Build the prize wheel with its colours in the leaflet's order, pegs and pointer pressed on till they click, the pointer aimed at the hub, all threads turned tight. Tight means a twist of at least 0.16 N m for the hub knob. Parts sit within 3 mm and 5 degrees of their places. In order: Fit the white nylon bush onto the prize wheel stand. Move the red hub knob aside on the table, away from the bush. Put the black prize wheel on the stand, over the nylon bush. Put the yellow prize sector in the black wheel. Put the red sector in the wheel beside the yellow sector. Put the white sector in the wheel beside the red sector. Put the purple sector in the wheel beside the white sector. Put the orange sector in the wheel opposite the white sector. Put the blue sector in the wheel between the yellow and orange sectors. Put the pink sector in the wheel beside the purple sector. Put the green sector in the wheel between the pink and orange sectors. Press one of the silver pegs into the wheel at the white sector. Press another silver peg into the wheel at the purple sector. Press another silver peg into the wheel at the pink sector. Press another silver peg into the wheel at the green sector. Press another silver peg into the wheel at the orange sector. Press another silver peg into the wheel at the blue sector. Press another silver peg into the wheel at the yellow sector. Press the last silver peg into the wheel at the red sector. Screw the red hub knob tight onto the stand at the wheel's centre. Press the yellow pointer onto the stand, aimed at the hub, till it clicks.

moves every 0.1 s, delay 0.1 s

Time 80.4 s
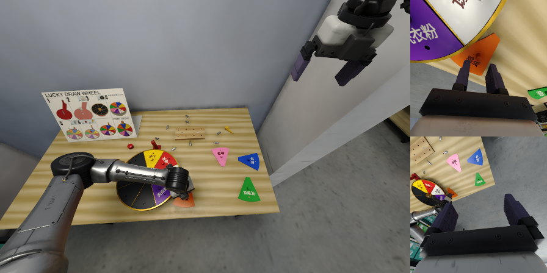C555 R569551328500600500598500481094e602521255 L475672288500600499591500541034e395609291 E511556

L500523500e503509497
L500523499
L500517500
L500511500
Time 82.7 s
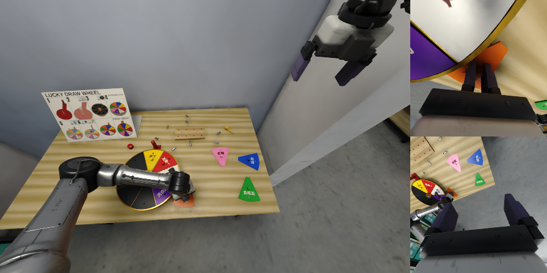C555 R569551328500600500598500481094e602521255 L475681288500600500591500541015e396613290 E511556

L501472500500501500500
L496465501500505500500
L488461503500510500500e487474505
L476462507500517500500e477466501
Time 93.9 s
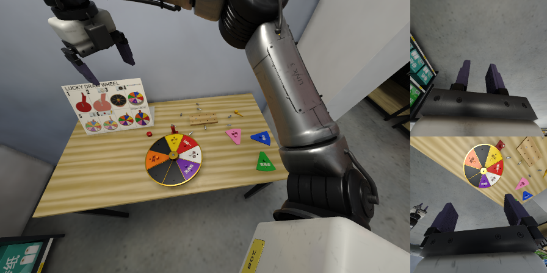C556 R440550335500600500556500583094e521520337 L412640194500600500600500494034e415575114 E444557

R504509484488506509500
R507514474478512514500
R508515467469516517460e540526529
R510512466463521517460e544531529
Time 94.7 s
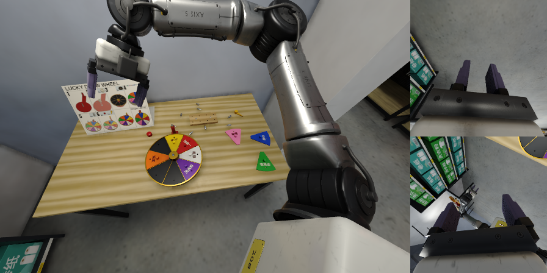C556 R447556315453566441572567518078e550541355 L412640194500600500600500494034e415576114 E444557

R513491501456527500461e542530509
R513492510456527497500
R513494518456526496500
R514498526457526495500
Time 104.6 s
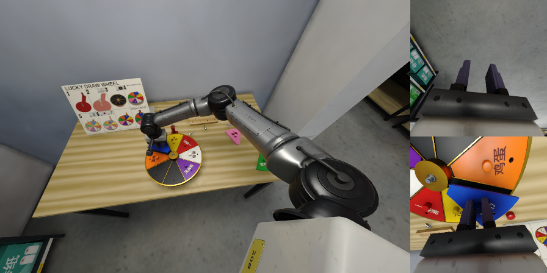C556 R440662345500600500401499487015e517589348 L412640194500600500600500494034e416576114 E444557

hold
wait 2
R500506502502501502500
R499513503504501504500
R500516502
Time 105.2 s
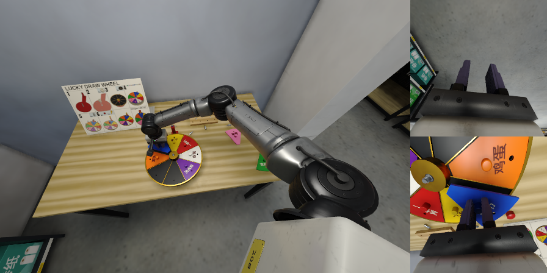C556 R440665346497600502401497488015e518590348 L412640194500600500600500494034e416576114 E444557

R500515501
R501510500
R503505498
R504503498499500499500
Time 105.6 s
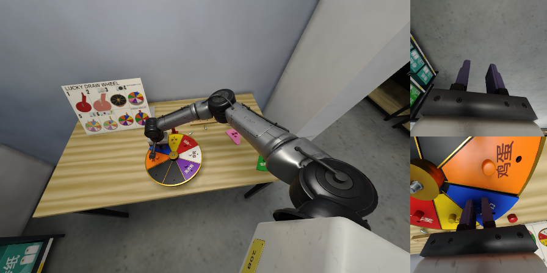C556 R440669346496600503401496488015e518593348 L412640194500600500600500494034e416576114 E444557

R502502498498500498500
R500502499498500498500
R499502501499500498500
hold
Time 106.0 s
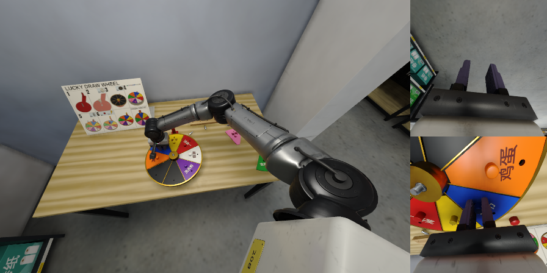C556 R441670345499600500401499488015e517593347 L412640194500600500600500494034e416576114 E444557

R499501501
R499501501500500500500
R499501501500500500519
hold
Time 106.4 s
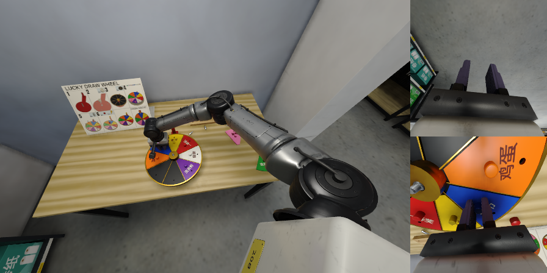C556 R440670346500600500401500488015e516593347 L412640194500600500600500494034e416576114 E444557

hold
hold
hold
hold
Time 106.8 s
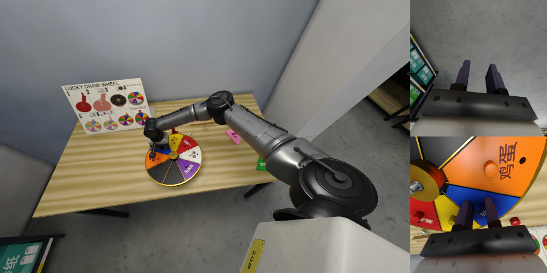C556 R440670346500600500401500488034e516594347 L412640194500600500600500494034e416576114 E444557

hold
hold
R500496500
R501491500
R504483501500499500500
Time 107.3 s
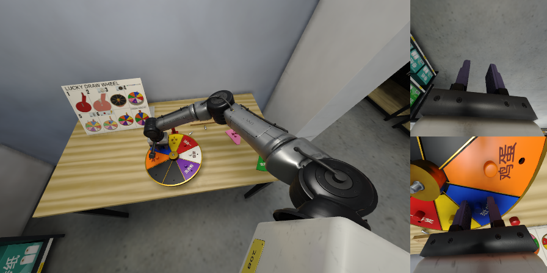C556 R440669346499600500401500488034e517593347 L412640194500600500600500494034e416576114 E444557

R511476503500497500500
R523471506500495500500
R535471510499494500500
R547476513499493499500e546480519
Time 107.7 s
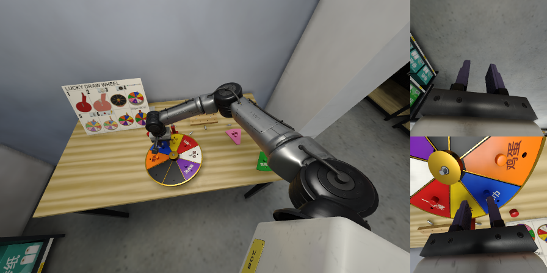C556 R449657348499600500402499482034e527586353 L412640194500600500600500494034e416576114 E444557

R554482514500492499500
R558488514500491499500
R561493514500491499500
R561497515499492500500
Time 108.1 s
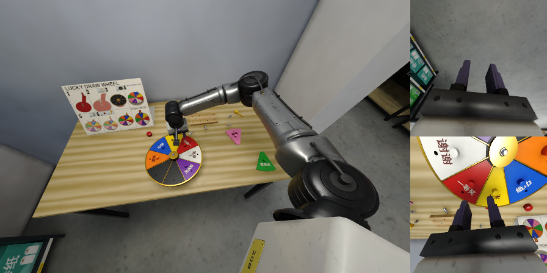C556 R473651354500600501405500470034e551580359 L412640194500600500600500494034e416576114 E444557

R560500515499492500500
R560502515500491499500
R560504515500491499500
R559507515500492500500
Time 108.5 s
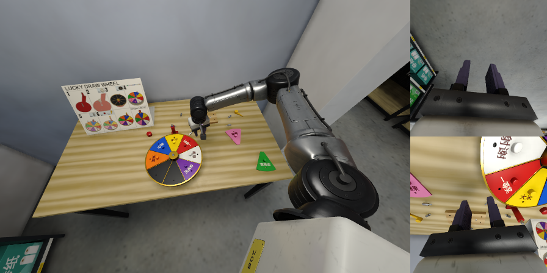C556 R499652360500600500409500458034e575578358 L412640194500600500600500494034e416576114 E444557

R559509515500492500500
R559512514500491500500
R558515515500491500500
R557519514500492499500
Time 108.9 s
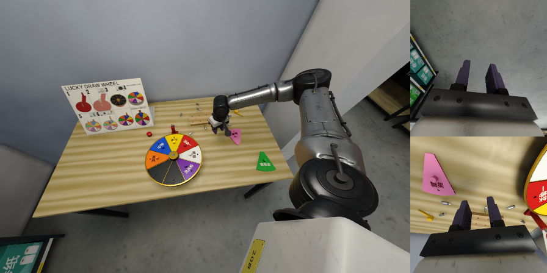C556 R524657366499600500416500446034e596575351 L412640194500600500600500494034e416576114 E444557

R554522514500492499500
R547526512500492500500
R539529510500493500500
R527526507500495500500
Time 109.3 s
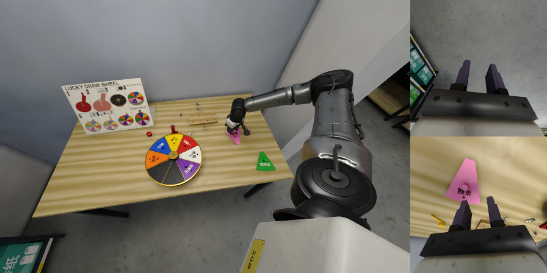C556 R544668372500600500422500437034e605573347 L412640194500600500600500494034e416576114 E444557

R516519504500496500500
R507510502
hold
hold
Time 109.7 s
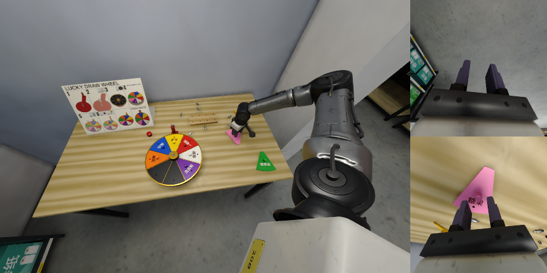C556 R549673373500600500425500434034e605574347 L412640194500600500600500494034e416576114 E444557

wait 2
R500504500
R500509500
R500515500
R500519500500501500500
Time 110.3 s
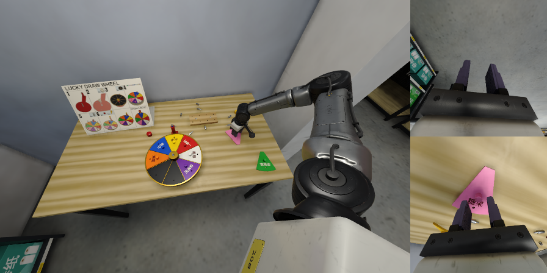C556 R548675373500600500425500434034e603575348 L412640194500600500600500494034e416576114 E444557

R501517500
R501512500
R501506500
hold
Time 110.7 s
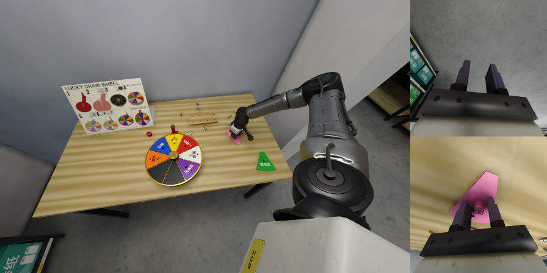C556 R549682373500600500424500435034e601577349 L412640194500600500600500494034e416576114 E444557

hold
R499499500500500500476
hold
R500500500
hold
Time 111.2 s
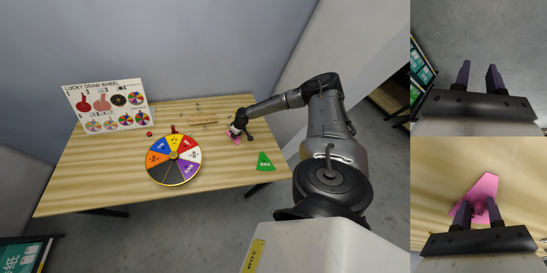C556 R549682373500600500424500435034e601577349 L412640194500600500600500494034e416576114 E444557

hold
hold
hold
hold
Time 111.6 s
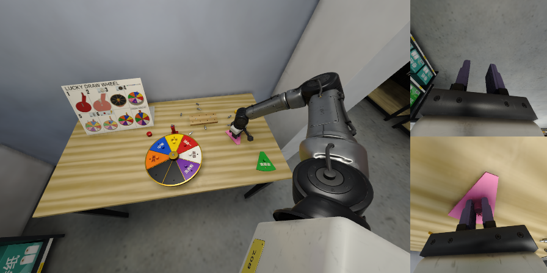C556 R549682373500600500424500435015e601577349 L412640194500600500600500494034e416576114 E444557

hold
R500500500500500500495
R500500500500500500504
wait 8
R500497500
R499494500500501500500
R495489497500505500500
R490485493500511500500
